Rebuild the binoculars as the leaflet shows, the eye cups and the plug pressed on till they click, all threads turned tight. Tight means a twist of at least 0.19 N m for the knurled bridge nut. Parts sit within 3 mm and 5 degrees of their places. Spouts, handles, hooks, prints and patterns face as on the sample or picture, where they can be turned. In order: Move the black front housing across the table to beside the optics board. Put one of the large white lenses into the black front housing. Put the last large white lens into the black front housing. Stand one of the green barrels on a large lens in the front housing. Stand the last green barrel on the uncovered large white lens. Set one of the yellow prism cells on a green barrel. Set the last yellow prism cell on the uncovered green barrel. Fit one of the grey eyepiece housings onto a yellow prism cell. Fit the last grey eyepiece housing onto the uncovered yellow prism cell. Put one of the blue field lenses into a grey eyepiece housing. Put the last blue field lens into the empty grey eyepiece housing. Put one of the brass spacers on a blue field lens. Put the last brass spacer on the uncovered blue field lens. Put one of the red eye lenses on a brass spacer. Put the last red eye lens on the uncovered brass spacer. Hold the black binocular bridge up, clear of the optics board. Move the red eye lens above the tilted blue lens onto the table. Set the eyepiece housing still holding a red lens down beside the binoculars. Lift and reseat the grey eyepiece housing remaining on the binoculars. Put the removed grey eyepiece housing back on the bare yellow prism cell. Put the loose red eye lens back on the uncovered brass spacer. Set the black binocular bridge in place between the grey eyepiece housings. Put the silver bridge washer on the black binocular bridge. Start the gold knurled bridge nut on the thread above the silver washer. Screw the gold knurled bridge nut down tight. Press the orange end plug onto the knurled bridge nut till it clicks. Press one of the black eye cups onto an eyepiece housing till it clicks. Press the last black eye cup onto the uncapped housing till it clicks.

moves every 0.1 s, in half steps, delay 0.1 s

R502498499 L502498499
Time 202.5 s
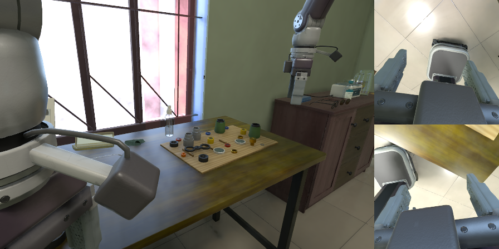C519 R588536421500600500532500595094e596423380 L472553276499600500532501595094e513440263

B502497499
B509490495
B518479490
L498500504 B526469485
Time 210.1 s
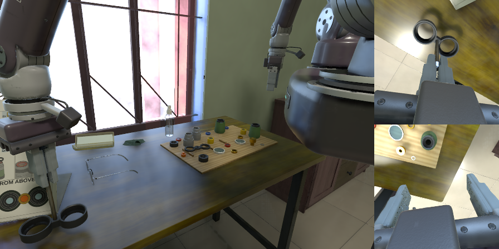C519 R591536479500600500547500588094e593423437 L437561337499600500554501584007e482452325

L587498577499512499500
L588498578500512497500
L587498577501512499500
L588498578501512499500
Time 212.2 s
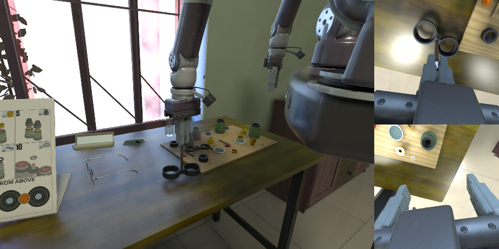C519 R592536479500600500547500588094e593423437 L497565394500600500576500564007e516448363

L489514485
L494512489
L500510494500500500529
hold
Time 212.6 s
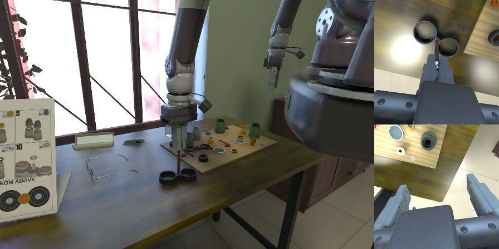C519 R591536479500600500547500588094e593423437 L495568392500600500576500564007e514450363

L500500497
hold
R498498496 L500496497
R494504492500502500500 L501486499
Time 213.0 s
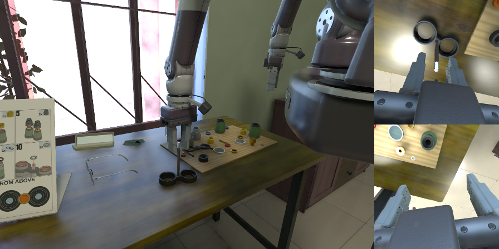C519 R591536479500600500547500588094e593423437 L495569392500600500576500564036e514451363

R484512485500504500500 L500472497
R466526475500506500500 L497452492
R450538465500510500467 L489438482500496500500
R439550457500514500500 L471444457500488500500
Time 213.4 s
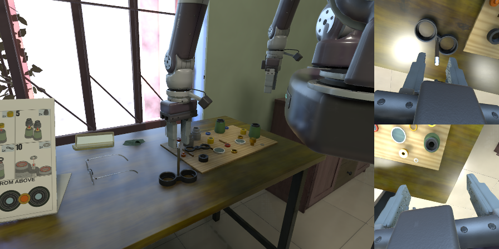C519 R588539476500600500549500587094e591424437 L495564391500600500576500565036e514446361

R430556452500514500500 L453460433500480500500
R427558449501514501500 L441474416500474500500
R426558448501516501500 L435476411500474500500
R428558448499516501500 L432476408499474501500
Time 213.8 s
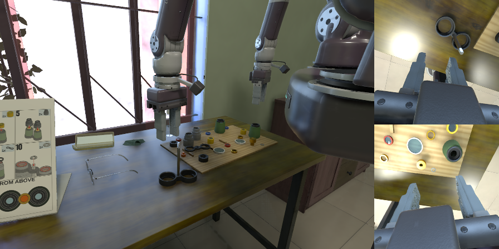C519 R574551468501600500557499582061e581430440 L486555379500600501568500574036e510438352

R429558451500514503500 L435476408497474500500
R426560451501514501500 L435476408497472500500
R426560448501516501500 L434478407499472501500
R426558451499516501500 L432478408499474501500
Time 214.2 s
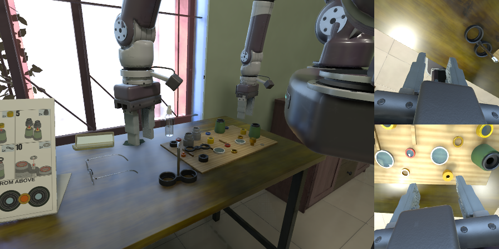C519 R558564458501600500566499575061e567439441 L472550361500600500552500585036e503434339

R427558449499516501500 L432476408500474500500
R429556454501514501500 L435476411500474500500
R434552456501514501500 L441478416497476500500
R445546463501512501500 L449482429497478500500
